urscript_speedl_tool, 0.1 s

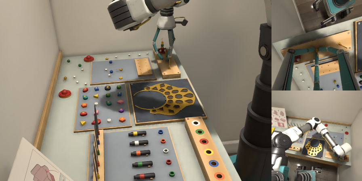R 115 622 1294, -2 100 -4, -64 -4 -76, 21, tips 0 -17 199, 15 8 200, -15 9 200. Base. Camera 658, -2 53 85, 100 4 0

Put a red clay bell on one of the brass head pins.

speedl(in_tool([-0.003, 0.011, -0.077, 0.00, 0.00, 0.00]), a=5)
rq_move(224)
set_thumb([0.000, 0.000, 0.000])
set_index([0.000, 0.000, 0.000])
set_middle([0.000, 0.000, 0.000])
set_base([0.000, 0.000, 0.00])
